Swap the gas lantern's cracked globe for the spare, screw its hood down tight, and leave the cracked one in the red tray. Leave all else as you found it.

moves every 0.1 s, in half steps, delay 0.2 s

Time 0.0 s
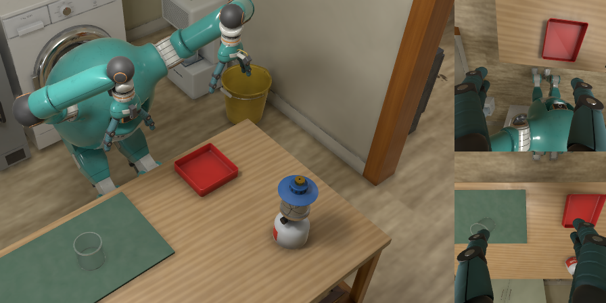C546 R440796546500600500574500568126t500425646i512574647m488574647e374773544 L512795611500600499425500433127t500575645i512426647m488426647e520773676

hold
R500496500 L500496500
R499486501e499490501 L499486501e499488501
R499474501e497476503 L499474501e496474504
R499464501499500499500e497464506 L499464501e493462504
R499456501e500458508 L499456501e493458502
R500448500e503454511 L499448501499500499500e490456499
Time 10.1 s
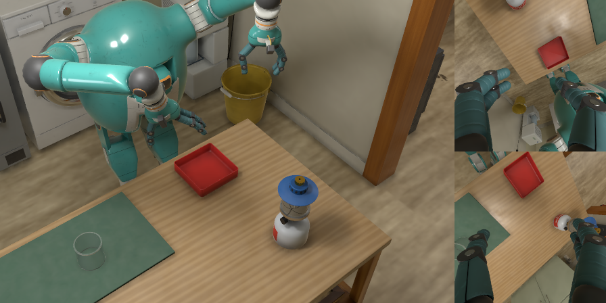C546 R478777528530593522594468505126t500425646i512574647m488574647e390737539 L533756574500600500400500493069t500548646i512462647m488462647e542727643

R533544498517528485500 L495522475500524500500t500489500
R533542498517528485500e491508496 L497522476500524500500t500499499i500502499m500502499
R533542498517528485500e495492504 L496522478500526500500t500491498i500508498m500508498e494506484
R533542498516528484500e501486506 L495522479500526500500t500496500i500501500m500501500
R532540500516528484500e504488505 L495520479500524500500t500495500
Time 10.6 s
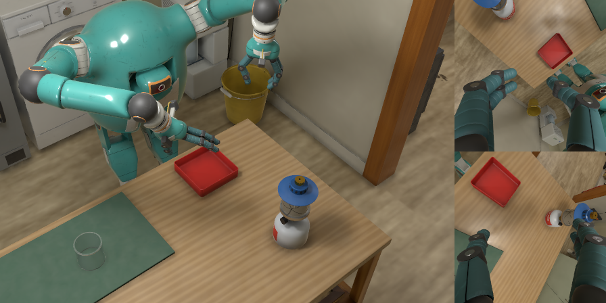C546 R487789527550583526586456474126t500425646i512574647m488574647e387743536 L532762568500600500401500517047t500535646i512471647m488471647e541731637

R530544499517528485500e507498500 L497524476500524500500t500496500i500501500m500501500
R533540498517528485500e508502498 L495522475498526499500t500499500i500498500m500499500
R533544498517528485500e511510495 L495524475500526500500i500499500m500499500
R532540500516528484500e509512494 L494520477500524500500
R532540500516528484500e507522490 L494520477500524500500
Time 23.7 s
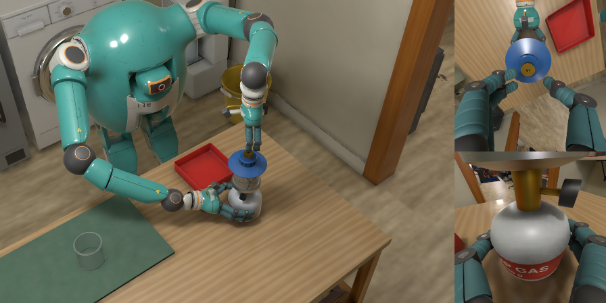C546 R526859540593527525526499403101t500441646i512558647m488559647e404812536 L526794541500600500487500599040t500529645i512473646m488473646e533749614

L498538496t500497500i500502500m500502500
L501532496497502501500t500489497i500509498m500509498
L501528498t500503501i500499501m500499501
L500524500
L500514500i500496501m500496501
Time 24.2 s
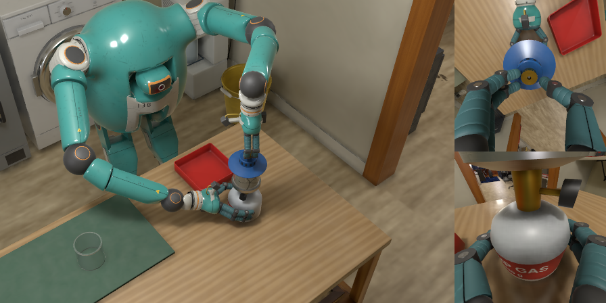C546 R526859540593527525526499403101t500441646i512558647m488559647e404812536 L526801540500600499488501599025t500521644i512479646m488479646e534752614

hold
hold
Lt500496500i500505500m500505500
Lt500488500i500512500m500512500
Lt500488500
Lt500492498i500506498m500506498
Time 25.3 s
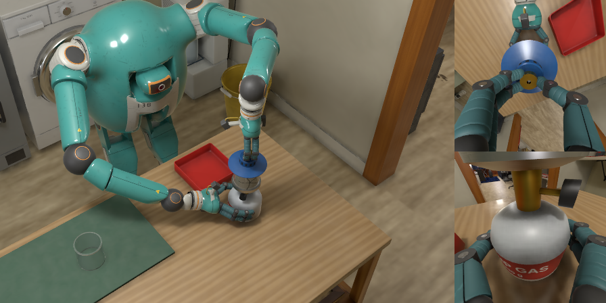C546 R526859540593527525526499403101t500441646i512558647m488559647e404812536 L525804540500600499488501599017t500517645i512483646m488483646e536754614

Li500521491
Lm500521491
L501498498500498500500
L501496498500480500500
L501496498500460500500
L501496498500450500500
L501496498500446500500
L501496498500440500500
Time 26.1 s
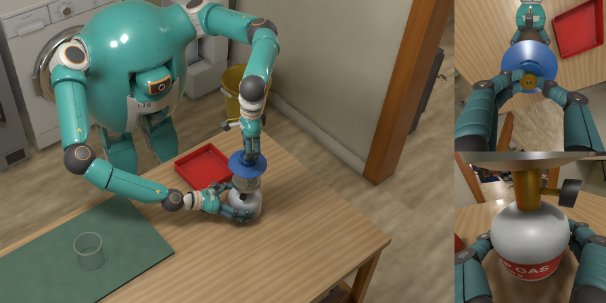C546 R526859540593527525526499404101t500441646i512558647m488559647e404812536 L525804540500600499473501596016t500516644i512484646m488484646e536754614

L501496498500432500500
L501496498500430500500
L501496498500428500500e493488500
L501496498500414500500
L502496497500398500500
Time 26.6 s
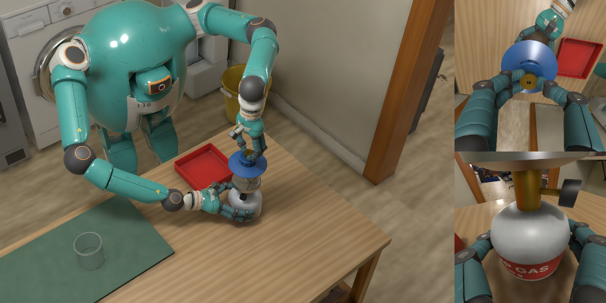C546 R526859540593527525526499404101t500441646i512558647m488559647e404812536 L525804540500600500425500567016t500516644i512484646m488484646e535753614

L502496497499390502500
L501496498498390499500
L501496498498390499500e493482503
L501496498500392500500
L503496499499390502500
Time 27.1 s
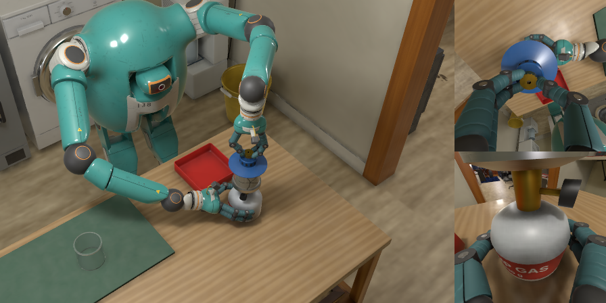C546 R526859540593527525526499404101t500441646i512558647m488559647e404812536 L525804540500600500402500480016t500516644i512484646m488484646e533750614

L503496499499390502500
L503496499500390500500
L501496498500392500500
L501496498498390499500
L503496499500390500500e488482504
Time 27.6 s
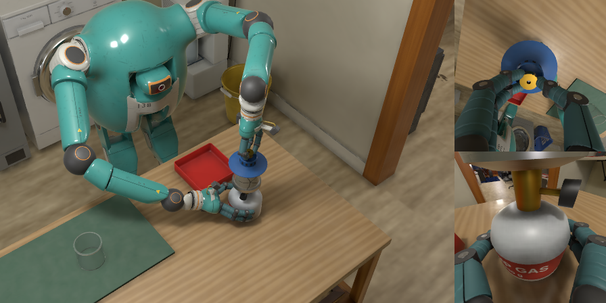C546 R526859540593527525526499403101t500441646i512558647m488559647e404812536 L526804539499600500465500406016t500516644i512484646m488484646e532748614

L502496501500390500500
L502496501498390499500
L502496501497392501500
L502496501499390502500
L500496500500390500500
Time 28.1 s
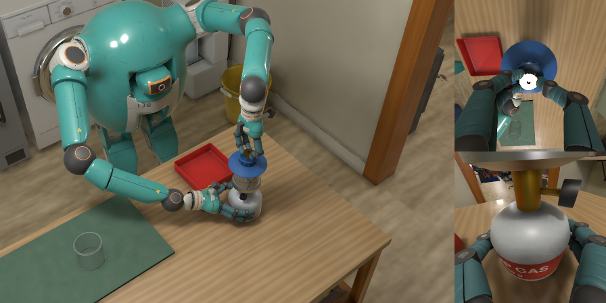C546 R526859540593527525526499404101t500441646i512558647m488559647e404812536 L526804539500600500554500416016t500516644i512484646m488484646e529744614

L500496500500392500500
L500494500500390500500
R497516501 L500494500500392500500t500480490i500516493m500516493e483482500
L500494500498390499500t500493497i500506498m500506498
L498494499498392499500t500501500i500499500m500499500
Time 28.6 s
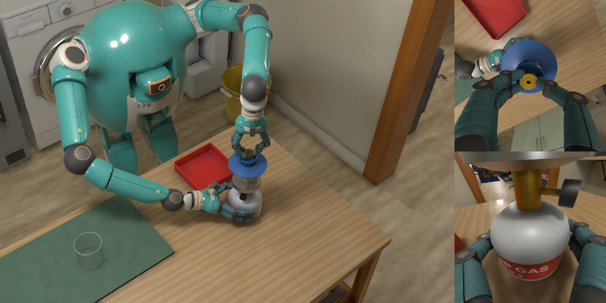C546 R526859540593527525526499403101t500441646i512558647m488559647e404812536 L526804540499600500599501513016t500516644i512484646m488484646e527741614

L500496500500390500500t500502500i500498500m500498500
L500496500500398500500t500502500i500497500m500497500
L500500500500436500500t500502500i500496500m500496500
Lt500508500i500491500m500492500
Lt500509500i500493500m500492500
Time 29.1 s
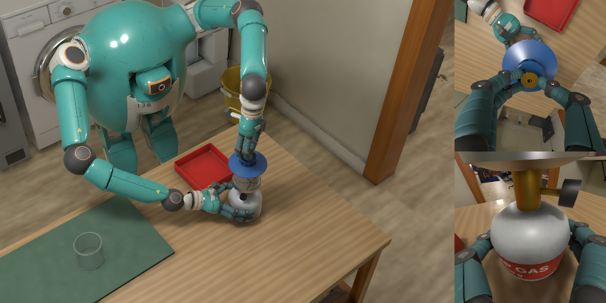C546 R526859540593527525526499403101t500441646i512558647m488559647e404812536 L526803540500600499542501591022t500520645i512481646m488482646e523737614

Lt500507500
L500502500500500500500t500502500
hold
L503500499500524500500m500499501
L503500499500568500500
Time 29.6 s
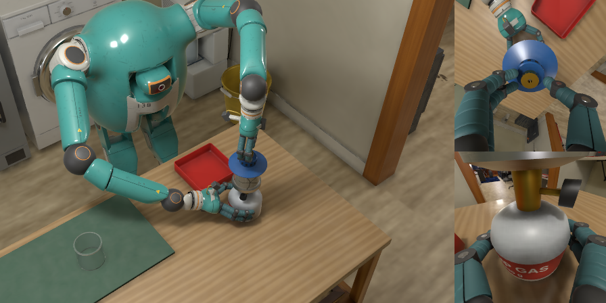C546 R526859540593527525526499403101t500441646i512558647m488559647e404812536 L526804540500600500533501594039t500529645i512473646m488473646e523737614

L503500499500598500500
L501500498500608500500
L501500498501608498500e508510498
L501502498501610498500
L499500497500610500500
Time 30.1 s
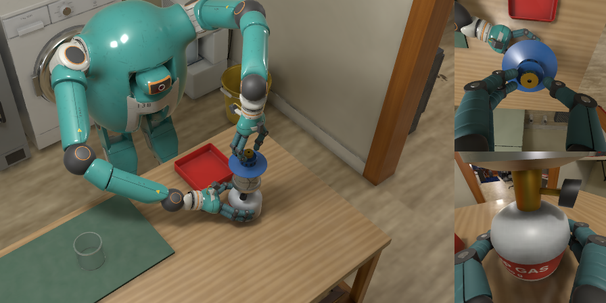C546 R526859540593527525526499403101t500441646i512558647m488559647e404812536 L526803540499600499582501557039t500529645i512473646m488472647e526739615

L501502498502608501500
L501500498501610498500
L501502498501608498500
L498500499500608500500
L498502499500610500500e507508500
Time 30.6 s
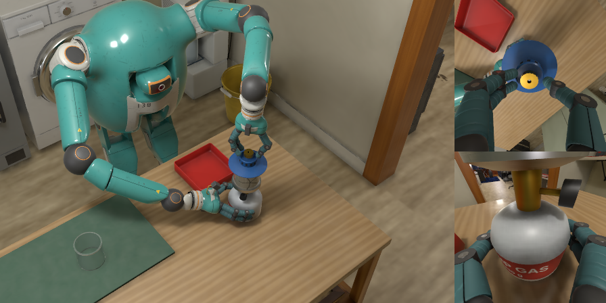C546 R526859540593527525526499403101t500441646i512558647m488559647e404812536 L526804539500600500591500459039t500529645i512473646m488472647e529743614

L500502500500608500500
L498502499500608500500
L500502500501610498500
L500500500501608498500
L498500499502608501500
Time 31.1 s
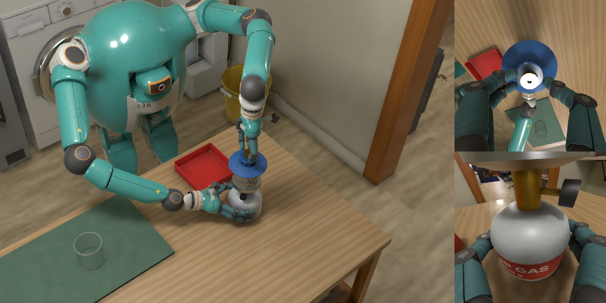C546 R526859540593527525526499403101t500441646i512558647m488559647e404812536 L526804539500600499512499401039t500529645i512473646m488472647e531746614

L500502500502608501500
L500502500500610500500t500499500m500502499e503504499
L500502500500608500500t500492498i500506499m500508498
L500500500500608500500t500499500i500501500m500502499
L500504500500608500500t500492498i500507499m500507499
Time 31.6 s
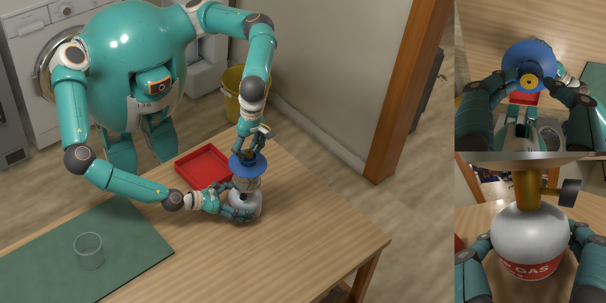C546 R526859540593527525526499403101t500441646i512558647m488559647e404812536 L525804540500600500422499438039t500529645i512473646m488472647e533749614

L500500500500608500500t500501501i500499501m500499501
L502502501501610498500t500496500i500503500m500503500
L502500501501610498500t500503502i500498501m500497501
L502500501500608500500
L502502501502610501500t500497501i500504501m500504501
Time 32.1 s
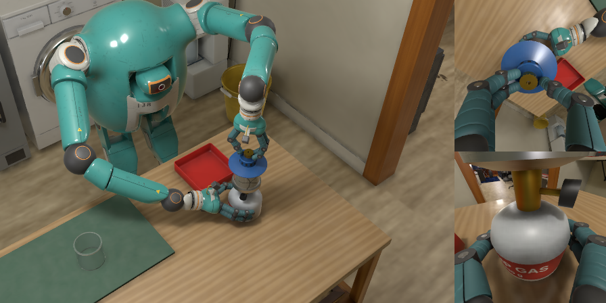C546 R526859540593527525526499403101t500441646i512558647m488559647e404812536 L525804540500600499403500524029t500523644i512477646m488478646e534752614

L502502501502608501500m500505500
L501502498500592500500t500495500i500505500m500505500e502500501
L501502498500558500500t500495500i500506500m500506500
L500500500t500496499i500504499m500503499
L500498500500494500500t500490496i500508497m500507497
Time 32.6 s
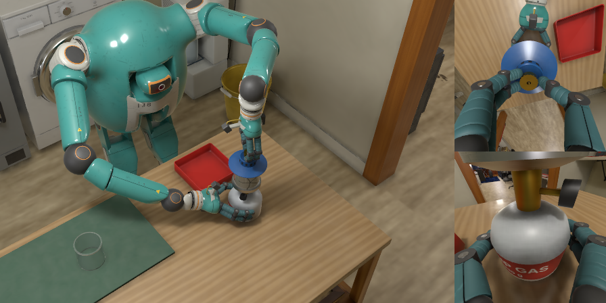C546 R526859540593527525526499403101t500441646i512558647m488559647e404812536 L525804540500600499475501597023t500520646i512481647m488480647e536754614

L500500500500458500500t500485493i500511495m500511495
L500498500500420500500t500487494i500510496m500511496
L499498497500398500500t500486494i500510496m500512496
L499498497500392500500
L501498498500392500500
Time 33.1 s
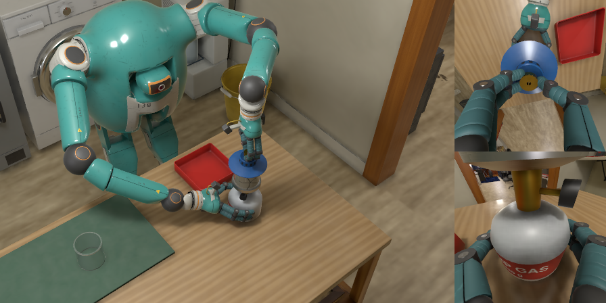C546 R526859540593527525526499403101t500441646i512558647m488559647e404812536 L525804540500600500456500590017t500517645i512484646m488482646e535753614

L501498498498390499500
L501498498498390499500e493484503
L501498498499390502500
L501498498499392502500
L501498498500392500500
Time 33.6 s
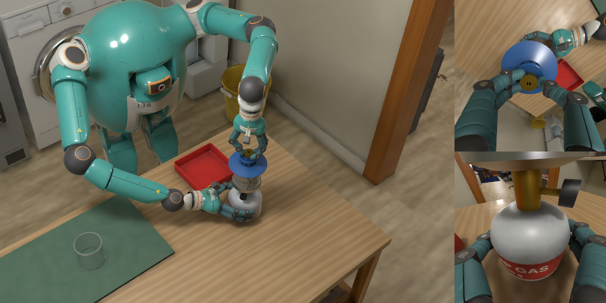C546 R526859540593527525526499404101t500441646i512558647m488559647e404812536 L525804540500600500402500520017t500517645i512484646m488483646e534751614

L500498500500390500500
L500498500500390500500
L501498498500392500500
L501498498500390500500e489482502
L501496498498390499500
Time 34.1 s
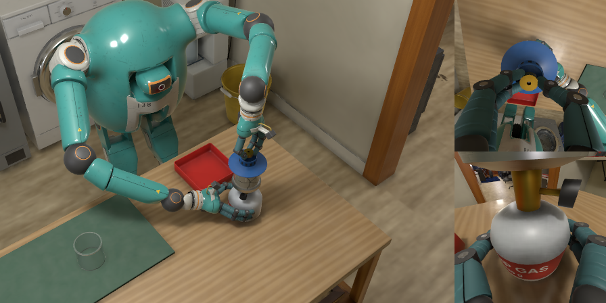C546 R526859540593527525526499404101t500441646i512558647m488559647e404812536 L525804540500600500439500420017t500517645i512484646m488483646e533749614

L500496500500392500500
L500496500499392502500
L500496500499390502500t500484494i500512496m500514495
L500496500500390500500t500482492i500514495m500515494
L500496500500390500500t500480491i500515494m500517494
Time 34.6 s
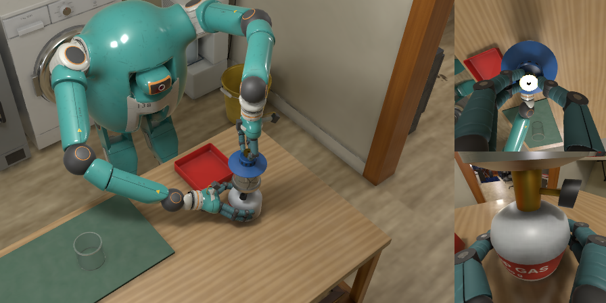C546 R526859540593527525526499404101t500441646i512558647m488559647e404812536 L526804539500600500527500404017t500517645i512484646m488483646e531745614

L500496500498392499500
L502496501500392500500e486482500
L500496500499392502500
L500496500500392500500
Rt500535499i500474500 L500496500500390500500
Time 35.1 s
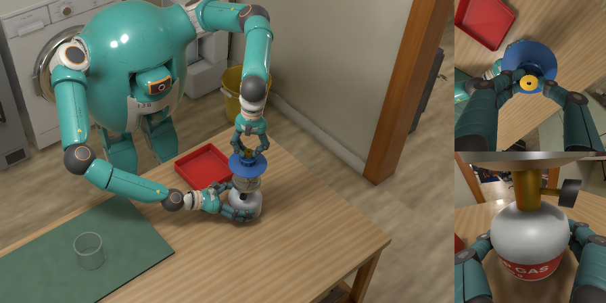C546 R526859540593527525526499403101t500441646i512558647m488559647e404812536 L526804540500600500598500483017t500517645i512484646m488483646e528742615

L500496500500388500500
L500496500500390500500t500490496i500507497m500508497
L500496500498390499500t500501500i500501500m500501500
L500496500498414499500t500501500i500498500m500499500
L500496500500458500500t500502500i500497500m500497500
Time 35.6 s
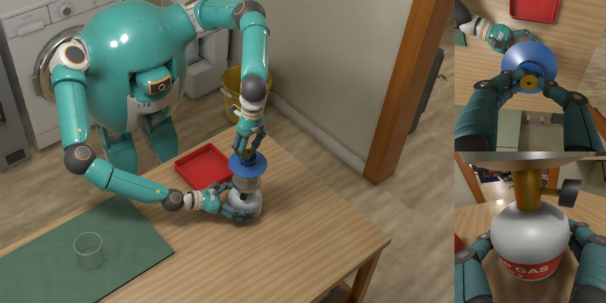C546 R526859540593527525526499403101t500441646i512558647m488559647e404812536 L526804540499600500566500575017t500517645i512484646m488483646e525738615

Lt500503500i500496500m500496500
Lt500507500i500491500m500492500
L503504499t500508500i500491500m500492500
Lt500506500
Li500497500
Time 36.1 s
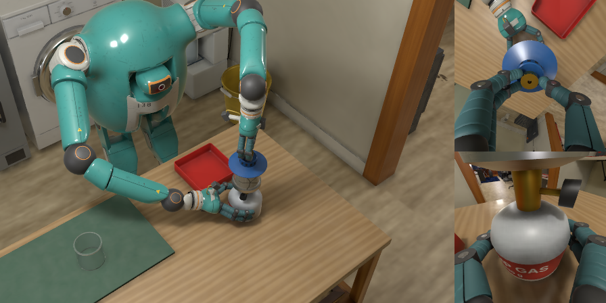C546 R526859540593527525526499403101t500441646i512558647m488559647e404812536 L525803540500600499533501595028t500523646i512479647m488478647e523737615

L500500500500514500500
L500500500500554500500e501500498
L501502498500592500500
L501500498500606500500
L503502499502608501500
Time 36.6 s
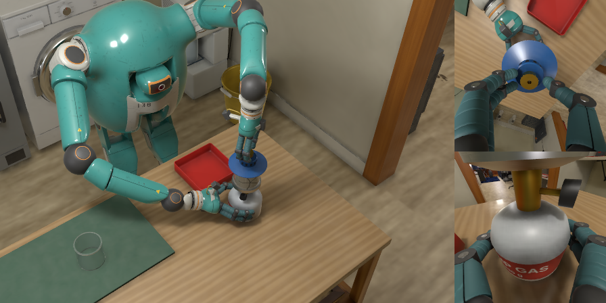C546 R526859540593527525526499403101t500441646i512558647m488559647e404812536 L526804540500600499549501587039t500529646i512473647m488472647e524737615

L502502497501608498500
L502500497501610498500
L501500498500610500500
L501500498500608500500
L498502499501608498500
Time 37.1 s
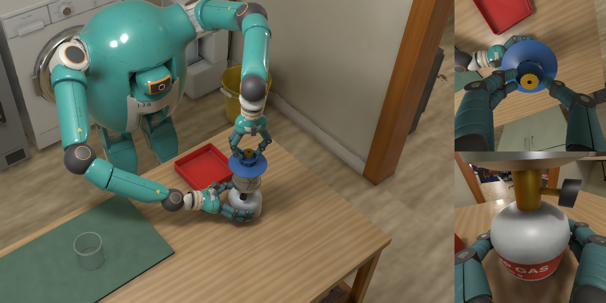C546 R526859540593527525526499403101t500441646i512558647m488559647e404812536 L526804540500600500600500505039t500529646i512473647m488472647e527741615

L499500497500608500500
L498502499502610501500
L500502500500610500500
L498502499501608498500e503506499
L499500497501610498500
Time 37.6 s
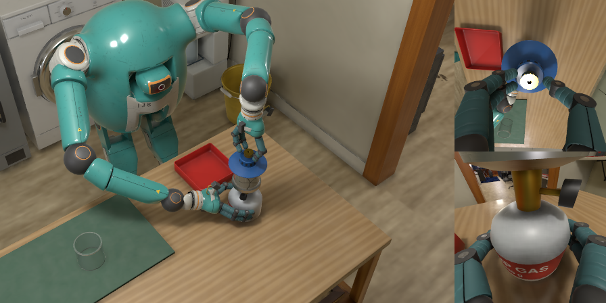C546 R526859540593527525526499403101t500441646i512558647m488559647e404812536 L526804539499600499556500417040t500529646i512473647m488472647e530745614

L498500499500608500500
L500500500500608500500
L500502500500608500500
L500502500502610501500t500499500i500501500m500501500
L500502500501608498500t500493498i500505499m500506499
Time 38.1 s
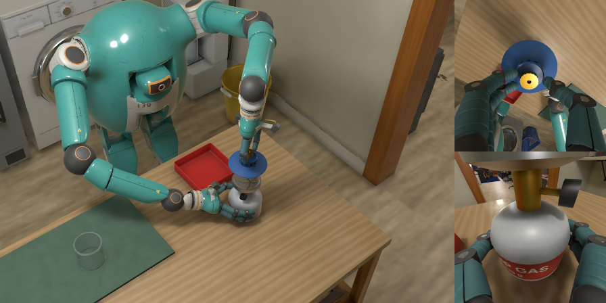C546 R526859540593527525526499403101t500441646i512558647m488559647e404812536 L525804540500600499459499409040t500529646i512473647m488472647e532748614

L500502500501610498500t500499500i500501500m500501500e501504498
L500500500500608500500t500492498i500506499m500507499
L500500500500608500500t500500501i500501500m500501500
L502502501502610501500i500500501m500499500
L502502501502608501500t500503501m500498500
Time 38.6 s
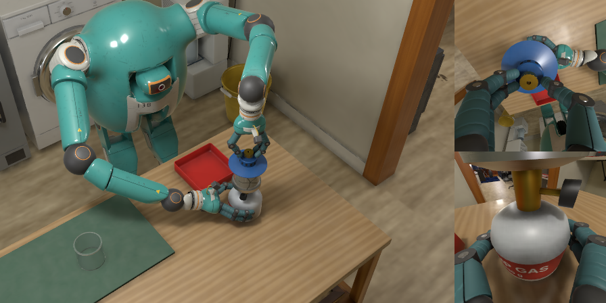C546 R526859540593527525526499403101t500441646i512558647m488559647e404812536 L525804540500600499401500488032t500525645i512476646m488476646e534750614

L502500501500608500500i500499500
L502500501500610500500t500495500i500506500m500506500
L502502501500610500500t500495500m500510500
L503502499501598498500t500495500m500504500
L501500498501568498500t500495500i500506500m500505500
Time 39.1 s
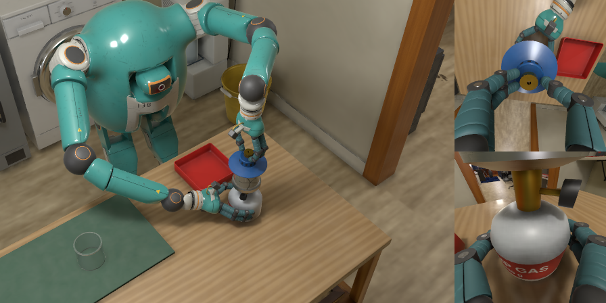C546 R526859540593527525526499403101t500441646i512558647m488559647e404812536 L525804540500600499438500579031t500524645i512477647m488477646e535753614

L498500499500534500500t500495500m500499500
L500500500500500500500t500495498i500504498m500504498e498494499
L500502500502470501500t500490496i500507497m500509497e496492502
L498502499500432500500t500487494i500510496m500513496
L498500499499404502500i500510496
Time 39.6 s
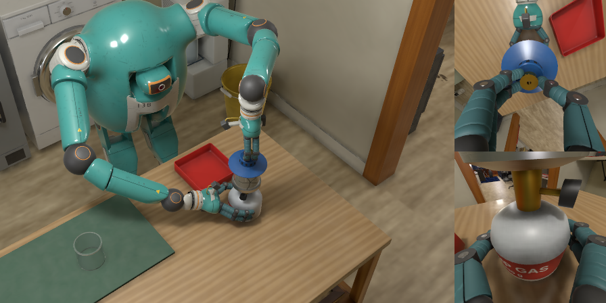C546 R526859540593527525526499403101t500441646i512558647m488559647e404812536 L526804540500600499486501599020t500519646i512483647m488481647e536754614

L499498497499394502500t500487495i500511496m500513496
L499498497500390500500
L499500497500392500500
L499500497500392500500t500486494e493488503
L501498498500390500500
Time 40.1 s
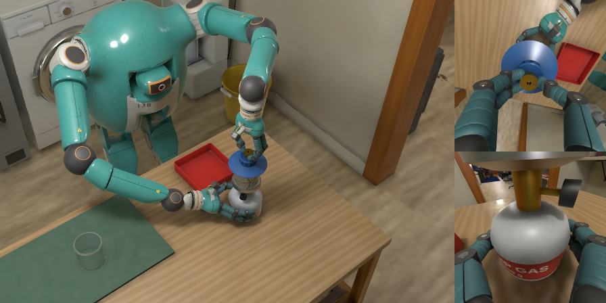C546 R526859540593527525526499403101t500441646i512558647m488559647e404812536 L525804540500600500422500562017t500518645i512484646m488483646e535753614

L501498498500390500500
L501498498498392499500
L501498498498392499500
L501498498499390502500e493486503
L501498498499390502500
